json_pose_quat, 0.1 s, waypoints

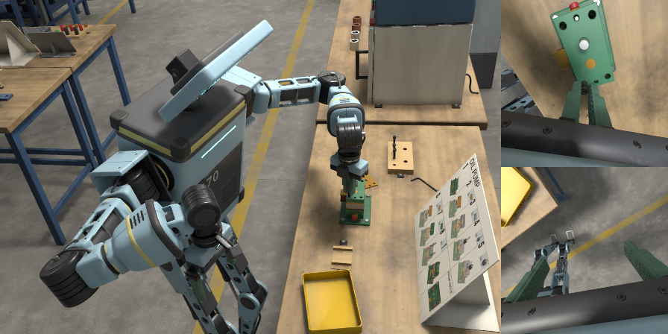R 340 -360 320, -1 0 -100, 0 -100 0, 110. L 397 260 126, 0 0 -100, 98 -20 0, 12. Base. Camera 910 -943 1196, -48 65 -59, 85 52 -11
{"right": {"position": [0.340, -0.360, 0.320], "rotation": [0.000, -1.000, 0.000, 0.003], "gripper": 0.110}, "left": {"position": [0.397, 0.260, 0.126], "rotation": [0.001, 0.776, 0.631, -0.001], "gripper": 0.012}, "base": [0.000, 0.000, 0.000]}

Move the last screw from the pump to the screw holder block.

{"right": {"position": [0.340, -0.360, 0.321], "rotation": [0.000, -1.000, 0.001, 0.000]}, "left": {"position": [0.396, 0.261, 0.164], "rotation": [0.001, 0.777, 0.630, 0.001], "gripper": 0.000}}
